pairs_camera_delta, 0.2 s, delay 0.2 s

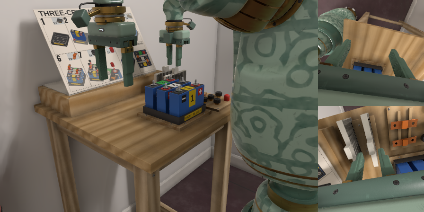R 58 -168 1003, 1 93 37, 75 24 -62, 30. L -100 -65 593, 3 93 36, -74 -22 63, 80. Base. Camera 336, -2 -93 -36

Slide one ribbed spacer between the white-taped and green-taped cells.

R: position x=+6 y=+20 z=+13 rotation rx=+0.0 ry=+0.1 rz=+0.0 | L: position x=+0 y=+0 z=+0 | base forward=+0 left=+0 turn_left=+0.0
